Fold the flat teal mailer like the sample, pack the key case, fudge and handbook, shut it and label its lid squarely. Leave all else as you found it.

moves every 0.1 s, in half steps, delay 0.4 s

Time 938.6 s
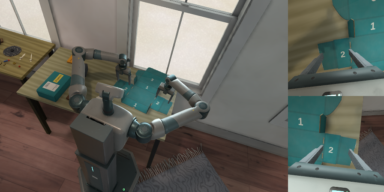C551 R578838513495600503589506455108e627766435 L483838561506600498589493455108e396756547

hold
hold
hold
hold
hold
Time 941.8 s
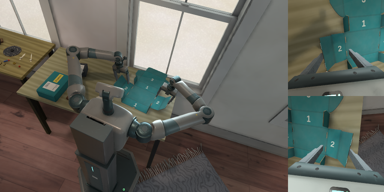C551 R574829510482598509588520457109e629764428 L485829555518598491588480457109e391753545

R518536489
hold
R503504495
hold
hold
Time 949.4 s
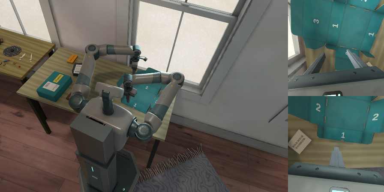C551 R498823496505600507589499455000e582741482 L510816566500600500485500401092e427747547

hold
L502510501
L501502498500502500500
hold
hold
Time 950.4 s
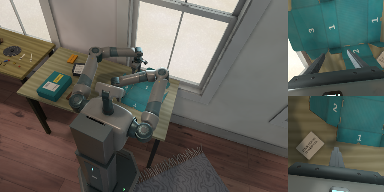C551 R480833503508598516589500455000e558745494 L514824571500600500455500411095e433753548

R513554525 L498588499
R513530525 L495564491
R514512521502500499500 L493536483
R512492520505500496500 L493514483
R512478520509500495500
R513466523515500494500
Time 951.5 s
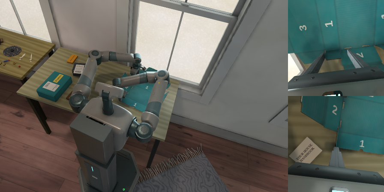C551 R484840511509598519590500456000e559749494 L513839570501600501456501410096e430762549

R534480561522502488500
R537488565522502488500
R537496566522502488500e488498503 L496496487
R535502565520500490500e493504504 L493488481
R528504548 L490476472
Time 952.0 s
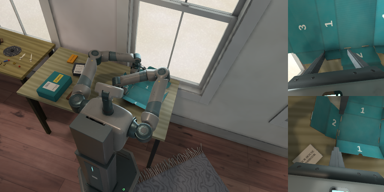C551 R487832518515594531590500457000e559742492 L513838570501600502456502410097e430762549

R519512530509500495500 L486470464
L482468457e484486500
L477468448e477484500
L473470441
R501516498 L472476437497500503497
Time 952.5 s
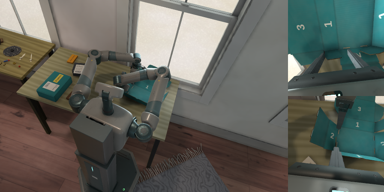C551 R494829531521587544590500456000e559738491 L512836568501600502456503410097e429760549

L472484437
L472492437495500504488
L474500443
L477506448496500501488
L479512456
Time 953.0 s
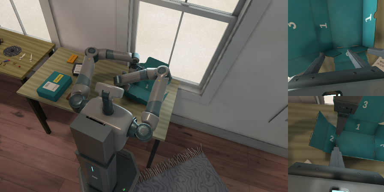C551 R494829532522586545590500456000e558738491 L508830561501600503456503410096e424755549

L486518464496502501492
L491526474
L496528485
L496528487
L497528488499500502500e497518503
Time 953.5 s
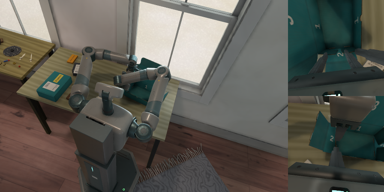C551 R494829532522586545590500456000e558738491 L504829551501600502456502410073e420754549

hold
L497526490
hold
hold
R498482494
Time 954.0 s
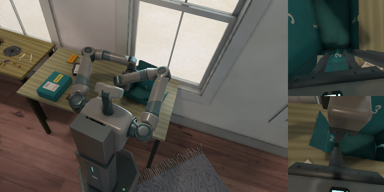C551 R494829532522586545590500456000e558738491 L503830549501600501456502410062e419755549

R501450489498500501510
R525426478493500504507
R555420466486500508508
R592438456478502512500e611480444
R617458451473502514505e631498434
R631470449469502515500e639514426
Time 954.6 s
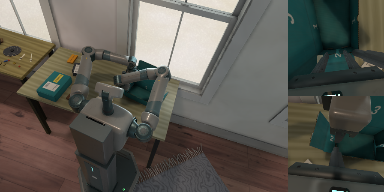C551 R494827532522587545590499456002e559737491 L503830549500600501456501410063e419754549

R637476447467502515506e636524421
R639478447467502517500e628530415
R639478447467502517506e617532414
R639478447467500517500e605534413
R639480447469500517505
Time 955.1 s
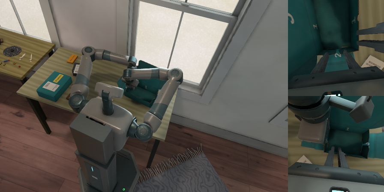C551 R511814525516593532590500456015e580732478 L502830549500600501456501410063e419754549

R638484451476500519500
R637488456484500523504
R639496462495500528500
R638502466505500532505
R638508468514500536500e575570367
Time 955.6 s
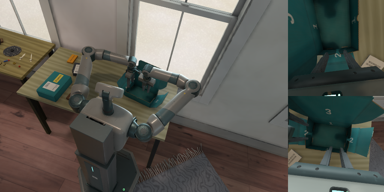C551 R538810515505599511589501455032e607736458 L502830549500600501456501410063e419754549

R637510470519500538504
R636516473519500540500
R630526474521500540500
R606556477522500542500
R578584481521502540500
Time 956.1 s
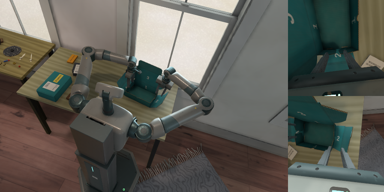C551 R567808507483598509587519456045e629751424 L502830549500600501456501410063e419754549

R544598488518502534500
R521594494513502523500
R506566498508500514500
R501538498
R499516498502500501500
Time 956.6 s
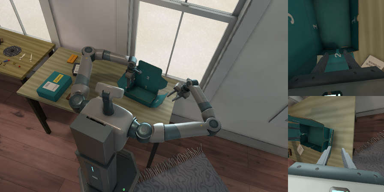C551 R588815503458589520579547460045e635765403 L502830549500600501456501410063e419754549

hold
hold
hold
hold
hold
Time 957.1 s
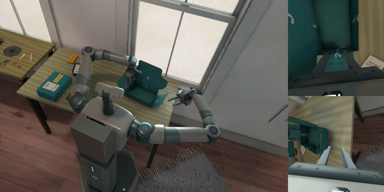C551 R590827502449582526573557463045e635772398 L502830549500600501456501410063e419754549

R502502499
Re499494527 Le495522504
hold
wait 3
R470498512500500500516
R441494527501502502532
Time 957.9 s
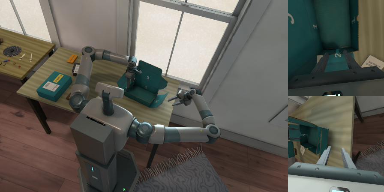C551 R590828502449582526573557463045e635772398 L502830549500600501456501410063e419754549

R416488540
R408484544501500502508
R408486544500500500500e488488592
R410494544e485486595
R418504539
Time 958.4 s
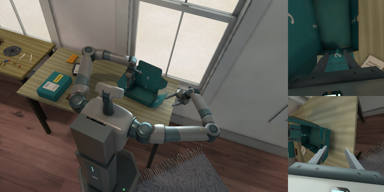C551 R585827505449582526573557462076e635771400 L502830549500600501456501410063e419754549

R423512538500500500487
R431518534
R434524533499500498482
R442532529498500494500
R449540525494500487491
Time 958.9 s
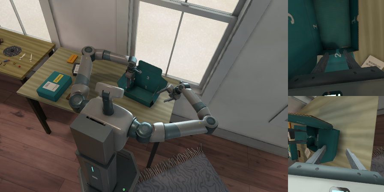C551 R566825514449582526573557462074e633769415 L502830549500600501456501410063e419754549

R467552515487498477500
R483562507482498466490e460474604
R498560499478498458500
R507554494478500456490 L498526492498500501497
R510548493477500454489
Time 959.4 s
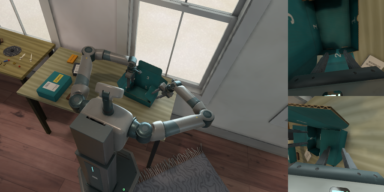C551 R555831520454585524575552460047e630769428 L502830549500600501456501410063e419754549

R510540493477500455490
R514530492477500455490
R514526492478500456490
R516530491483502469500
R518534491489500482490
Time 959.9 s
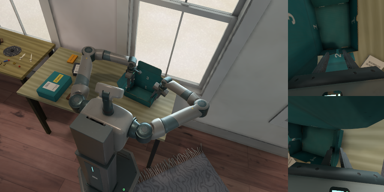C551 R555839520480597510587523455022e622761445 L502830548500600501455501410057e419754549

R518536491
hold
hold
hold
hold
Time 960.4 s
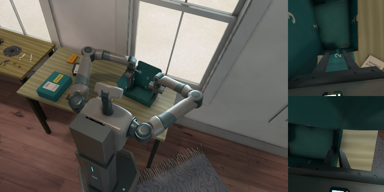C551 R555840520497600502589504454021e615756454 L502830549500600501456501410058e419754549

hold
R509520495e477500531
R501508498496500493512
R499518498
R494520502499500496503
R499516498
R507510494499500498491
R510502493
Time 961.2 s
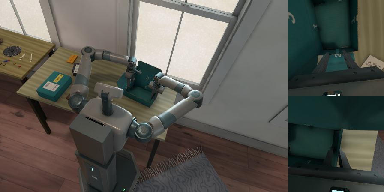C551 R556841520498600501589502454033e614756456 L502830549500600501456501410057e419754549

R512496492498500499490
R514494492
R514496492498500499490
R514498492
R510502493
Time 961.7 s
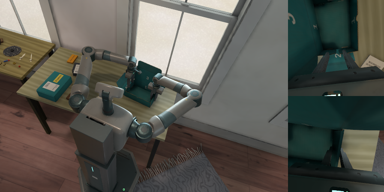C551 R555843520499600501589501455025e614756456 L502830548500600501455501410058e419754549

R507510496
R507516496499500498493
R505518496
hold
R503514497497500497492
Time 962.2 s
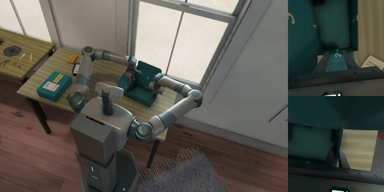C551 R556842519499600501589501455018e615756455 L502830548500600501455501410058e419754549

R503514497497500497492
R501514498498500499493
R501514498499500498494
R500512500500500500495
R498512501500500500495
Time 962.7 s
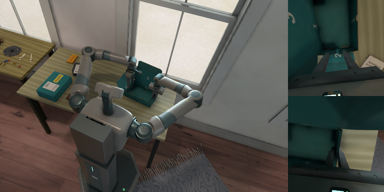C551 R556843519499600501589501455013e615757455 L503830548500600501456501410058e419754549

hold
hold
L493492481
L487464468498498499500
L492440450493486496497
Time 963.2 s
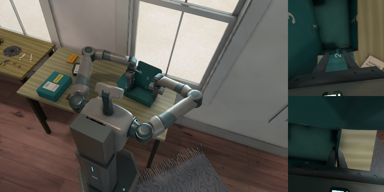C551 R557843519500600500589500454008e614756456 L503830548500600501455501410058e419754549

L509430442489468489489
L533444439479448483500
L554470439469430479493e482516503
L567488442464420475500e481530505
L574496444461414473493e477540506
L576498444461412471500e472540506
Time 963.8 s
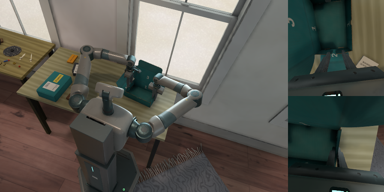C551 R557843519500600500589500455009e614756456 L501823543502600498461499408049e416751548

L576498446461412471493e472546506
L577498448461412471500e468540505
L575498450461412471492
L574498452463414471500
L573498455463414473493
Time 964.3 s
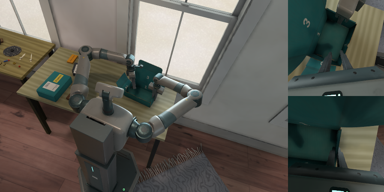C551 R557843519500600500589500455008e614756456 L513819532523596483510480403035e414753549

L571496455463418473500e493556506
L569496456463418473495e507596509
Re487512520 L567498457463420473500e521640509
L567498458463418473495e537648504
L570504460465420472500e555642497
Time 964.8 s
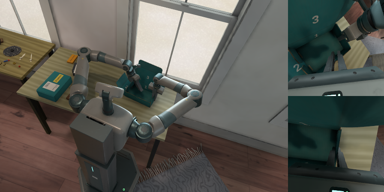C551 R557843519500600500589500455008e614756456 L529819522554583484558450436013e411758549

L572512461468424474500
L570528462473440478500
L563544466484462486500
L547548475
L527544484
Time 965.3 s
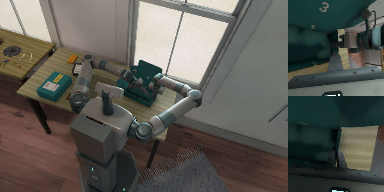C551 R557843519500600500589500455008e614756456 L541819515571571499569430481000e419778550

L510542493e488534493
R501512496501502502506 L503542497
L499548498500500500500
R499516496 L499562498
R499520496 L499566498
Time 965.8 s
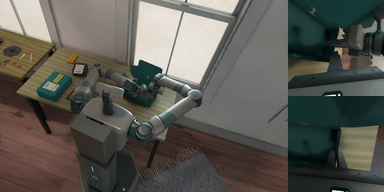C551 R557843519500600500589500455008e614756456 L552826509576564511564423508000e433796547

R499526496
R499530496
R501530498
R501526498
hold
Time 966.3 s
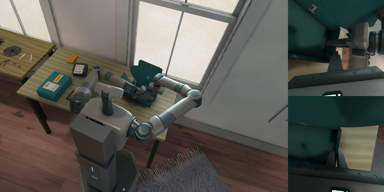C551 R557843519500600500589500454009e614757456 L552828509579560512559420507000e431801546

R502518499
hold
hold
hold
R502508499 L499538498
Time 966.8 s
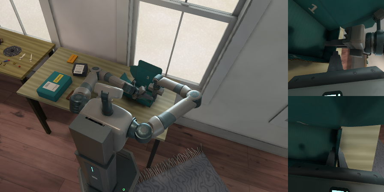C551 R556845519500600500589500455010e614758457 L552828509580558511558419507000e430802546

R502502499501500502490 L498512499e499464511
L485480500497500519500
R502500499 L469452502500504521510
L444444514504512528507
L426448525508520535500
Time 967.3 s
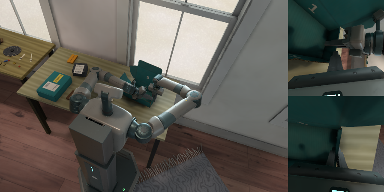C551 R556846519500600500589500454009e614758457 L552828509580559511558419507000e430802546

L416460534507526542503
L413472539508528545509
R501502498500500500500e488508518 L412476541507528546500e437402505
R501502498e485502521 L414478541507530546505
L412478541507530546500
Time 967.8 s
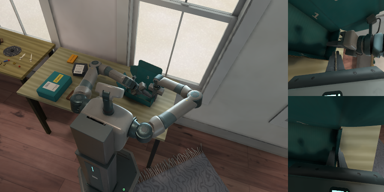C551 R557846520500600500589500454009e614758456 L545821512572569508569428504004e428786549

L412478541507530546504
L410478544507528546500
L410476544507528546504
L410476544507528546500
L408476548507530546506
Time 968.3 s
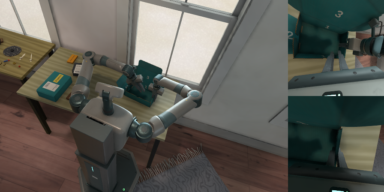C551 R557845519500600500589500454009e614758456 L528816520549587501587452486018e419765550

L400478559506528538500
L393482569501526527504e436494495
L389490580496518507500
L392498588489512491504
L395504591485506475500
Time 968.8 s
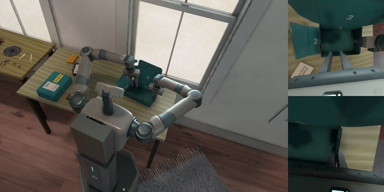C551 R557845519500600500589500454009e614757456 L508810531517599498592484464032e415753549

L397508593482502466504
L401514592481500462500
L406524588480500458500
L422554569480500458500e381584454
L441584550481500460500e402588454
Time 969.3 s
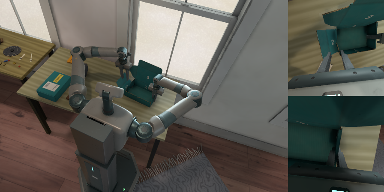C551 R557846519500600500589500454009e614757456 L487809548517598491587481455044e390759546

L466598526485498467500e435578466
L486592510489498476500
L498564501494498485500
L503534497
hold
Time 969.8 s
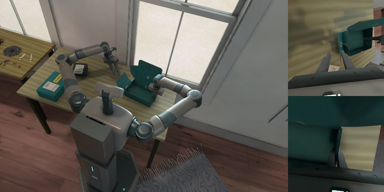C551 R557846519500600500589500454009e614757456 L472815562541589478579454459044e369771539

hold
hold
L531498483500500500516
L558494471500502500532
L584488458
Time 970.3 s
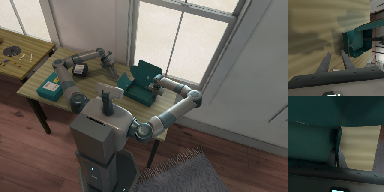C551 R557846519500600500589500454009e614758456 L470828564551582474573443463044e363779535

L591482454502500501508
L592484452
L588490451e562502528
L583500454500500500500e561504527
L576510458500500500490e558508523
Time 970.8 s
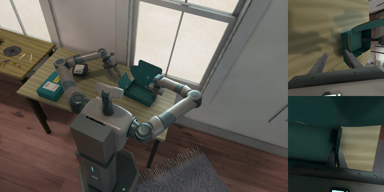C551 R557846519500600500589500454009e614758456 L476827561551582474573443462076e367779537

L570516462e553512520
L566520463500500500484
L563526464503500503500
L557532467504500507492
L541546476509500518500
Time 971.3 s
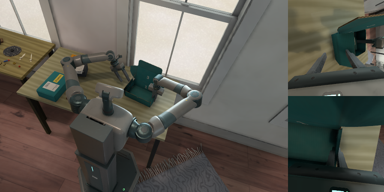C551 R557846519500600500589500454009e614758456 L493825552551582474573443462074e379778543

L523556485514500529494
L510560491519500538500
L501558496522500542494
L496550499522500544500
L498548499522500544495
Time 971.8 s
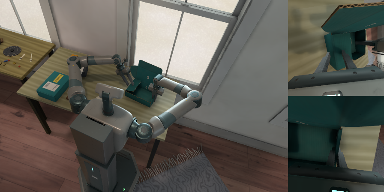C551 R557846519500600500589500454009e614758456 L505831546547585476576448461044e392778547

L496540501522500544500e588474509
L496532501522500542492
L490518503520500534500
L488506503513500525490
L487500504509500516500
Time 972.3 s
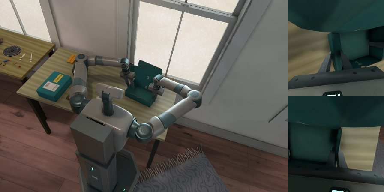C551 R557846519500600500589500454009e614758456 L505840546520597489587477455034e409772550

L487498504505500509490
L487496504
L488496503
L490498503
L492502502503500503490
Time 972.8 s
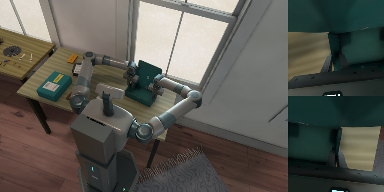C551 R556846519500600500589500454009e614759456 L504843547502600499589498454025e419767550

L494510502
L498516499
hold
L498516499501500504492
L498516499501500504492
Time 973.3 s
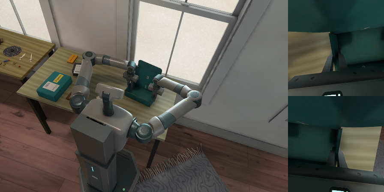C551 R556846520500600500589501454009e614758456 L502842547501600500589499454016e418767550

L501514498501500502495
L501512498501500502495
L501512498500500500495
hold
hold
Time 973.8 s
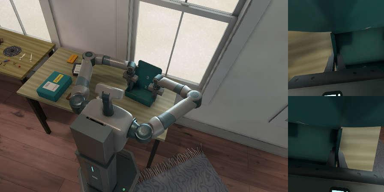C551 R556846519500600500589500454009e614759456 L502843547500600501589500454009e418767550

R501500498500500500519
hold
hold
hold
R501478496
